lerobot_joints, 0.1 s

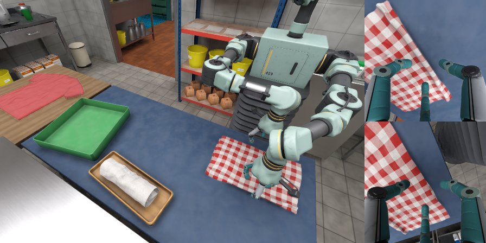R joints 91 9 -92 100 -123 107 116, 436 31 63, -1 -1 -100, -51 86 0, 71, tips 0 -44 147, 37 22 147, -38 22 147. L joints 89 0 -89 35 -127 110 0, 656 51 63, 0 0 -100, 100 1 0, 64, tips 0 40 146, 34 -20 147, -34 -20 147. Torso joints 304. Base. Camera 1029 -55 647, -63 -34 -70, -48 88 1
{"right_j1.pos": 91.1, "right_j2.pos": 9.2, "right_j3.pos": -92.5, "right_j4.pos": 100.1, "right_j5.pos": -123.1, "right_j6.pos": 106.7, "right_j7.pos": 116.5, "right_grip.pos": 50, "right_thumb_x.pos": 0.0, "right_thumb_y.pos": -44.1, "right_thumb_z.pos": 146.5, "right_index_x.pos": 37.4, "right_index_y.pos": 21.5, "right_index_z.pos": 146.5, "right_middle_x.pos": -37.6, "right_middle_y.pos": 21.7, "right_middle_z.pos": 146.7, "left_j1.pos": 89.3, "left_j2.pos": -0.3, "left_j3.pos": -88.7, "left_j4.pos": 34.6, "left_j5.pos": -127.0, "left_j6.pos": 109.7, "left_j7.pos": -0.1, "left_grip.pos": 45, "left_thumb_x.pos": 0.0, "left_thumb_y.pos": 40.2, "left_thumb_z.pos": 146.4, "left_index_x.pos": 34.2, "left_index_y.pos": -20.1, "left_index_z.pos": 146.6, "left_middle_x.pos": -34.4, "left_middle_y.pos": -19.9, "left_middle_z.pos": 146.6, "t1.pos": 303.6, "forward.pos": 0.0, "left.pos": 0.0, "turn_left.pos": 0.0}

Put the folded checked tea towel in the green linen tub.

{"right_j1.pos": 87.6, "right_j2.pos": 7.5, "right_j3.pos": -94.3, "right_j4.pos": 97.9, "right_j5.pos": -125.7, "right_j6.pos": 103.9, "right_j7.pos": 117.5, "right_grip.pos": 50, "right_thumb_x.pos": 0.0, "right_thumb_y.pos": -44.2, "right_thumb_z.pos": 146.5, "right_index_x.pos": 37.7, "right_index_y.pos": 21.7, "right_index_z.pos": 146.6, "right_middle_x.pos": -37.6, "right_middle_y.pos": 21.7, "right_middle_z.pos": 146.7, "left_j1.pos": 86.0, "left_j2.pos": -2.8, "left_j3.pos": -88.4, "left_j4.pos": 30.3, "left_j5.pos": -127.1, "left_j6.pos": 105.6, "left_j7.pos": 0.3, "left_grip.pos": 45, "left_thumb_x.pos": 0.0, "left_thumb_y.pos": 39.9, "left_thumb_z.pos": 146.4, "left_index_x.pos": 34.2, "left_index_y.pos": -19.8, "left_index_z.pos": 146.4, "left_middle_x.pos": -34.5, "left_middle_y.pos": -19.8, "left_middle_z.pos": 146.6, "t1.pos": 303.6, "forward.pos": 0.0, "left.pos": 0.0, "turn_left.pos": 0.0}
